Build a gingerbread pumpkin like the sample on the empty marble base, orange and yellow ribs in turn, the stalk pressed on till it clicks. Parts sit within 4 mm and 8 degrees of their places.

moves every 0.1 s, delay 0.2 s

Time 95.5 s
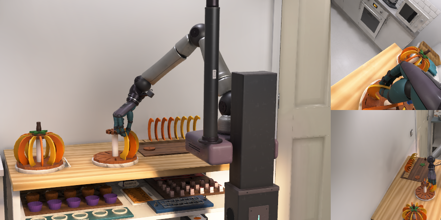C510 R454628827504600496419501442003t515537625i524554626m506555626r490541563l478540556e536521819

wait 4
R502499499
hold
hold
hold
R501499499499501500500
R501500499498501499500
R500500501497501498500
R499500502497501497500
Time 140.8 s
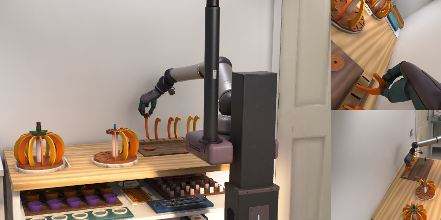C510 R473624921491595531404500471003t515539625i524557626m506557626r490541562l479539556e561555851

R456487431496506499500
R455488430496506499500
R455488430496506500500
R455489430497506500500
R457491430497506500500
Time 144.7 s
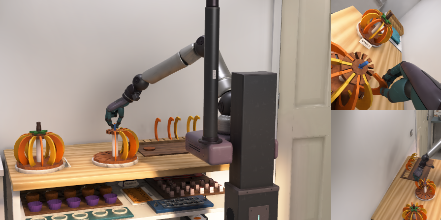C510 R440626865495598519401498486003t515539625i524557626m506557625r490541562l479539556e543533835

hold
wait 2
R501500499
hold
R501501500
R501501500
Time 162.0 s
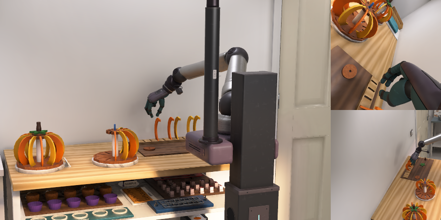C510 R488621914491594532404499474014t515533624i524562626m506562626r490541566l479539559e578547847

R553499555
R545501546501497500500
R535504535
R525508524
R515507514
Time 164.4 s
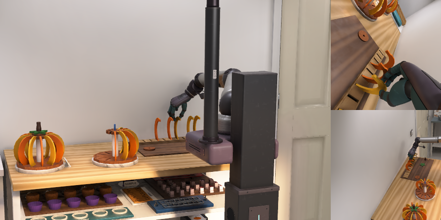C510 R514632943489594532405500468014t515533624i524562626m506562626r490541566l479539559e575572856

hold
Ri500494500m500494500
Rt500504500i500495500m500494500
Rt500499500i499500500m500494500
Rt500502499i499498499m500499499
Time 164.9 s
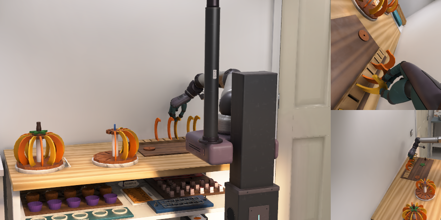C510 R514632943489594533405500468005t515536625i524556626m506556626r490541566l479539559e575572856

Rt501505498i499498499r500500498l500500499
Rt501507498i500497499m500499498r500500497l500500498
Rm500498499l500500497
Rt500505499r500500498
hold
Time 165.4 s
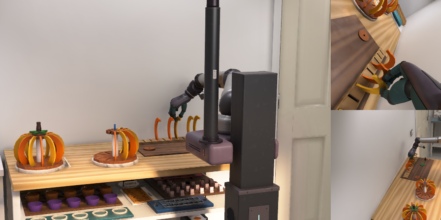C510 R514632943489594533405500468003t515537624i524554625m506555625r490541563l479539557e575572856

hold
hold
R501489497
R502479495
R503468491
R505462485
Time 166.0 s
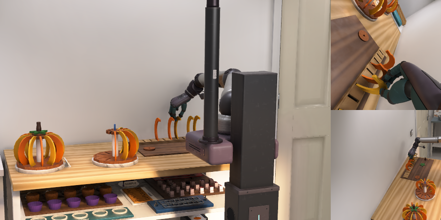C510 R514631942489594532405500468003t515537624i524554625m507555625r490540562l479539556e575571856

R508453475
R511445465e534455477
R507439454
R499439448499499500500
R479449444498497499500
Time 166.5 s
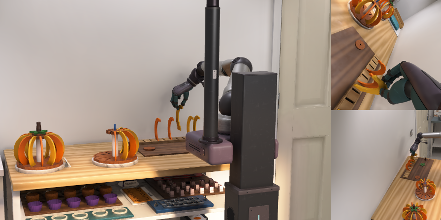C510 R517611932489594533405500468003t515537624i524554625m507555626r490540562l479539556e586554848

R459462445498496499500
R441478449498495499500
R431488454498495499500
R426496457498494499500
R424499459498494499500
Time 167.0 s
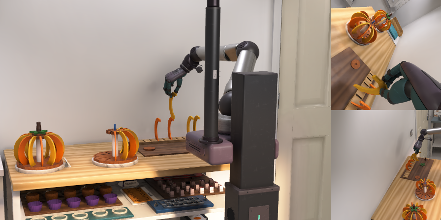C510 R504596913489594531407501464003t515537624i524554625m507555626r490540562l479539556e588540840

R424500459498494500500
R424501459498495500500
R424501459498495500500
R424501460498495499500
R423500460498494499500
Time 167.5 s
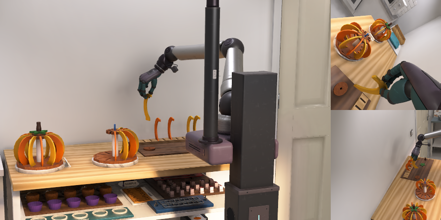C510 R473596897488596527410501456003t515537624i524554625m507555626r490540562l479539556e572537841

R424501460498494499500e442513502
R424503459498494500500e441517500
R428508458498494500500t502505499i499496499r500501499l500501499e441519497
R438521455498494499500e449520497
R452536454498493499500
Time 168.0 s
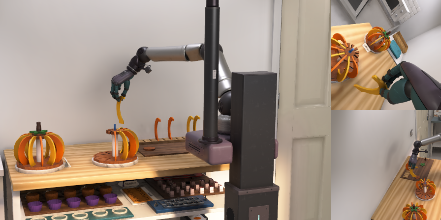C510 R441597881487597523414500449003t515537624i524554625m507555626r490541562l479539556e549540842

R475548459499494499500
R496554466499495499500
R508548476499496500500
R511539483499497500500
R509530490
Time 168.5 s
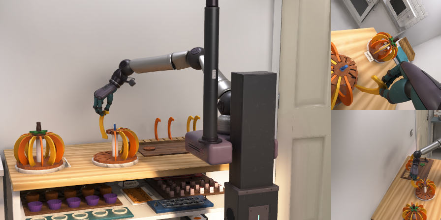C510 R427616863488597519419501442003t516537625i524554626m507555626r490541561l478540555e536548843

R506523493
R504515496
hold
R502502499
hold
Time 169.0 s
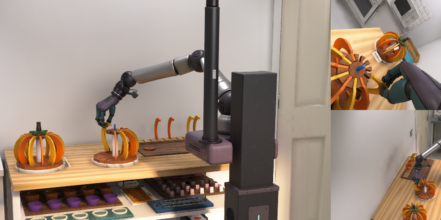C510 R429625861487597518419501441003t516537625i524554626m507555626r490541561l478540555e538550845

R502499499
hold
R502499499499501500500
R501500500498503499500
R501501500498504498500
R501501500
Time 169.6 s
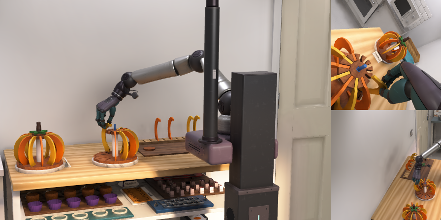C510 R429626861488598518419500442003t516537625i524554626m507555626r490541561l478540555e538550845

R501501500
R502501500
hold
R501502499
R501502499
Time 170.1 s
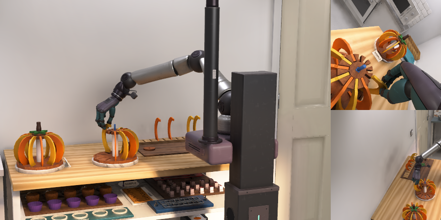C510 R429627861490598517417501444003t516537625i524554626m507555626r490541561l478540555e537550844

R501502499
R501501499
R502501499
Rt500505499m500499500
hold
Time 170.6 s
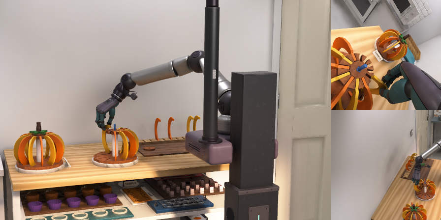C510 R429628861490598517417501444003t516537625i524554626m507555626r490541561l478540555e537551845

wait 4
R502498500
hold
hold
R502499500502503502500
R503500500504506503500
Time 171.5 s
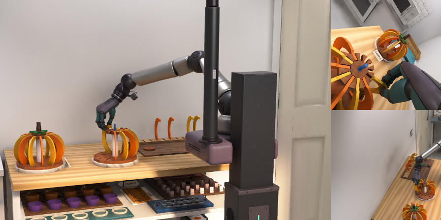C510 R430628861490598517417501444003t515537625i524554626m507556626r490541561l478540555e537551845

R504500499505506504500
R504499497505504504500
R504499496504502504500
R504500495504501503500
R505501495504500503500
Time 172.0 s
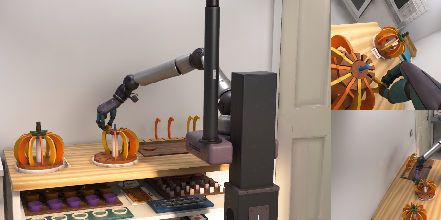C510 R430628861486596523414500449003t515537625i524554626m507556626r490541561l478540555e540547844

hold
R504501497
Rt502505498i500498499m500497498
hold
hold
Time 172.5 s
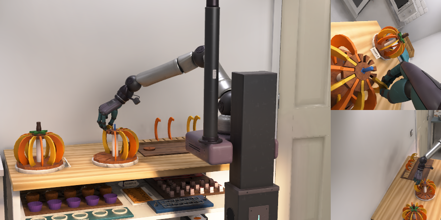C510 R431628860484595527414500449003t514537625i524553625m507555626r490541561l478540555e541545843

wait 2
R501500501499500499500
R500500503497501498500
R498500505495501497500
R497500506495501496500
hold
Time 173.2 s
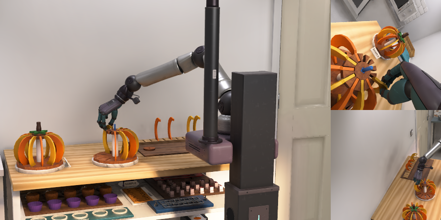C510 R431628860486596524414500450003t515537624i524553625m507555625r490541561l478540555e540546843

R500499502
hold
hold
hold
R500498499501499499500
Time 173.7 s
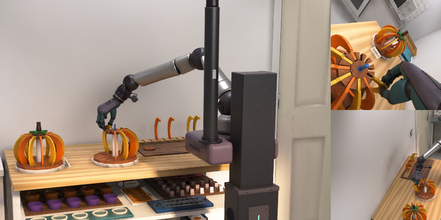C510 R430628862488597522413501450003t515537624i524554625m507555625r490541561l478540555e539547844

R500498497503499499500
R501498496504499500500
R503499495505500501500
R504499495505500502500
R505500495504500503500
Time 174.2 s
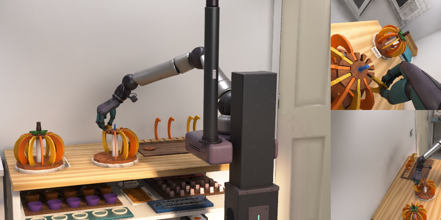C510 R430628861489596524414503449003t515537624i524554625m507555625r490541561l478540555e538546843

R505500495504500503500
R504501496
R503500496502500501500
hold
hold
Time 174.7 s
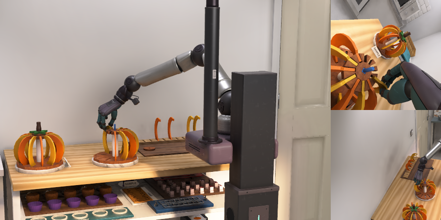C510 R431628860486594530414503449003t515536624i524554625m507555625r490541561l478540555e540543842

hold
R501501499500499499500
R501503499500498499500
R501504498501498499500
R502504497t501504499m499499500
R502503497t500501500i500499500m500499500
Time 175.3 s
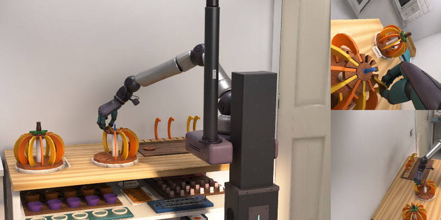C510 R431629859486594530414503449003t515536624i524554625m507555625r490541561l478540555e540543842

Rt500499500i500501500m500501500
Rt500497500i500503500m501503500
hold
R501499500
Rt500501500i500503500m499502500r500500502l500500502
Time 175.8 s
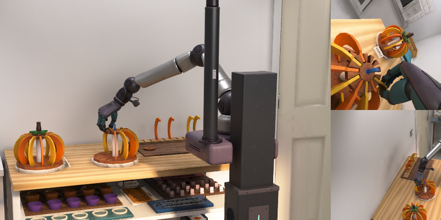C510 R431630859486594530415504448006t515535625i524555625m507556625r490541561l478540555e539544842

Rt500501500r500499503
hold
Rr500500502l500500501
Ri499500500r500500502l500500501
hold
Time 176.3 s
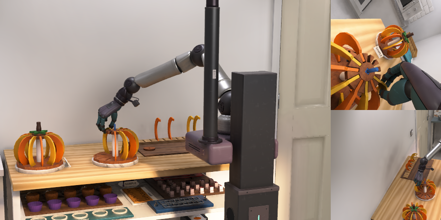C510 R431630859486594530415504448010t515534625i524559625m506560626r490541565l478540558e539544842

Rl501500501
hold
Rl501499501
R501493499
R501483499
R503469502500501500500t500498500i500502500m500502500
R507457506500502500500
R517459519500503501500
R530470536500504501500
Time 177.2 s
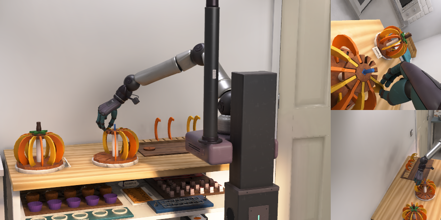C510 R431625859486594530414504448012t515533625i523560625m506561626r490540566l479539559e541540840

R542486553500505501500
R548496562500505501500
R550502564500505501500
R551504564500505501500
R551505564499505501500
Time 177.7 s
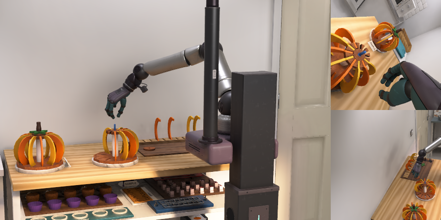C510 R445616877487594531412503453014t515532625i523561625m506562626r490540566l479539559e553540843

R552505564500505501500
R552506565500505501500
R552506565500505501500
R551506564500505501500
R550506563500505501500
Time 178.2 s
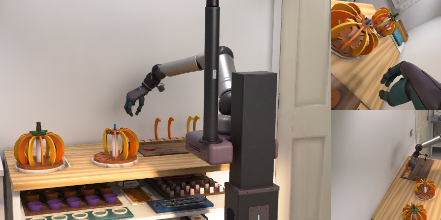C510 R465618903488594532409502460014t515532625i523561625m506562626r490540566l479539559e564549849

R547506558500505501500
R541505551500504500500
R533507541500504500500
R524510530
R516510518
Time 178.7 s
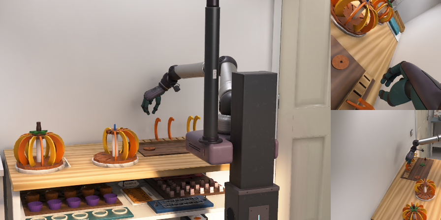C510 R483621928489594532406500466014t515532625i523561625m506562626r490540566l479539559e566560854

R509506509
R504502503
hold
hold
hold
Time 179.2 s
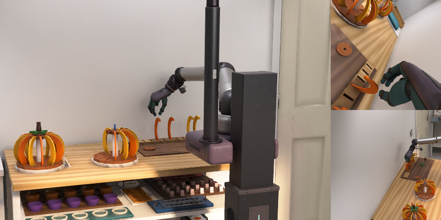C510 R488624934489594532406500467014t515532625i523561625m506562626r490540566l479539559e565564855

hold
hold
R500499499
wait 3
R501508498
R501517497
R501524497e505515503
R500523498e503515503
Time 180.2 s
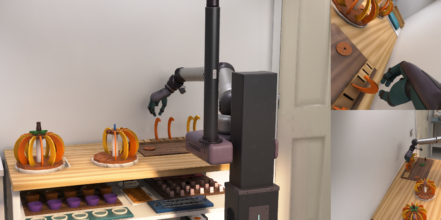C510 R488626934489594532405500467014t515532625i523561625m506562626r490540566l479539559e565565855

R500516498
hold
hold
R501500499t500506500i500495500m500494500
hold
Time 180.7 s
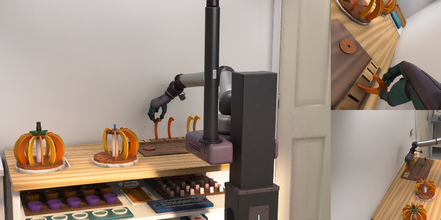C510 R488632934489594532405500467014t515532625i523561625m506562626r490540566l479539559e566568856

Rt500506500i500495500m500494500
Rt500506500i500495500m500494500
Rt500501499m500499499
Rt500505498i500498499m500498498r500500499l500500499
Rr500500498l500500498
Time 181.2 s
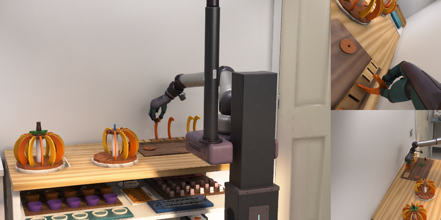C510 R488632934489594532405500467003t515537625i524555626m507555627r490540566l479539559e566569856

Rt501506498i500500499r500500497
Rr500500497l500501498
hold
hold
R500489498
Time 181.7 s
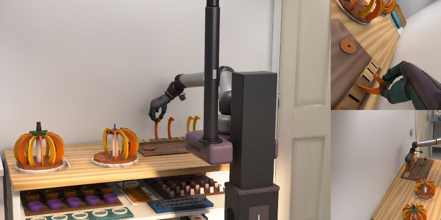C510 R488632934489594532405500467003t515538624i524556625m507556625r490540562l479540556e566569856

R498480497
R492473491500498500500
R484473483500496500500t500504499i499497499r500501499l500500499
R473474471499494500500
R463475461499491500500
R455474453498489500500
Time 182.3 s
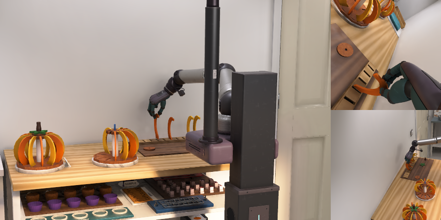C510 R485624931488594532406500465003t515538624i524556625m507556625r490541562l478540556e565563855

R450473448498488499500
R447472445498487499500
R446472444498487499500
R446472444498487499500
R446472444498487499500
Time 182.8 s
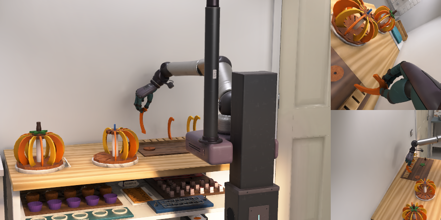C510 R466614912485595527413500451003t515538624i524556625m507556625r490541561l478540555e557555851

R446472444498487499500
R446471445498487499500
R447472445499487499500
R447471445499487499500
R447472444499487499500
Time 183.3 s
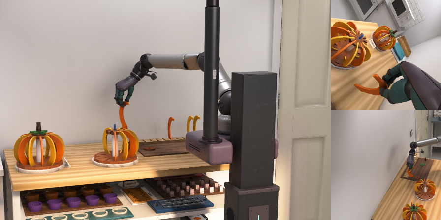C510 R445604891482596522422500437003t515538624i524556625m507556625r490541561l478540555e545551847

R447475443498486499500
R451487442498484499500
R459504442498482498500
R478529451499482498500e473521494
R497551464499483498500
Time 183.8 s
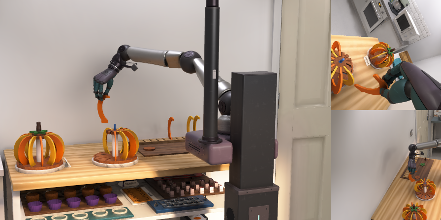C510 R421594866480597516438500422003t515538624i524556625m507556625r490541561l478540555e521553837

R511560477499486499500
R518559486499488499500
R516548490499491499500
R512537494499494499500
R509528496499496500500
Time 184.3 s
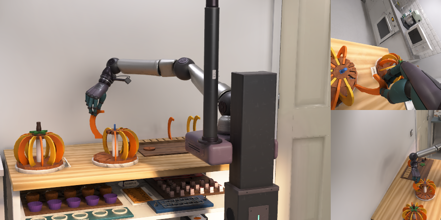C510 R421614854480597511456501410003t515538624i524556625m507556625r490541561l478540555e522560841

R506522498
R504514498
R503507498
hold
hold
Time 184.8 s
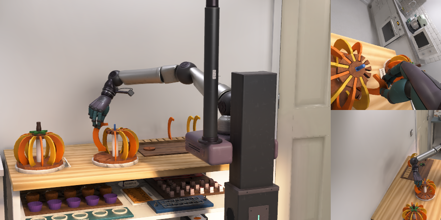C510 R423625852480598508460500408003t515538624i524556625m507556625r490541561l478540555e523563843

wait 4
R502499500
hold
hold
R502501500499499500500
R503502500498499500500
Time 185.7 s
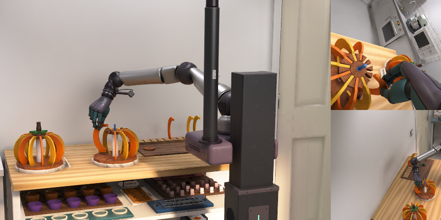C510 R423625853480598509460500408003t515538624i524556625m507556625r490541561l478540555e523563844

R502503500
R502502500
hold
R502501499
R502502499
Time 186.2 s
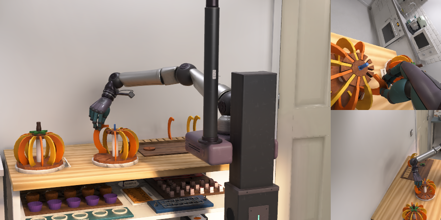C510 R424627853480598507461498408003t515538624i524556625m507556625r490541561l478540555e523565844

hold
R501502499
R501502499
hold
hold
R502499500
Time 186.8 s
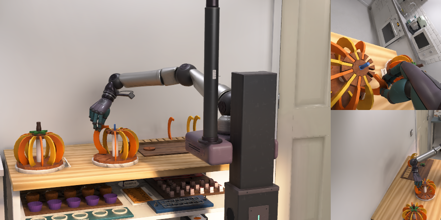C510 R423627853480598507461498408003t515538624i524555625m507555625r490541561l478540555e523565844

R502497499t502504499m500499500
R502495499
R502495499
R502495499
hold
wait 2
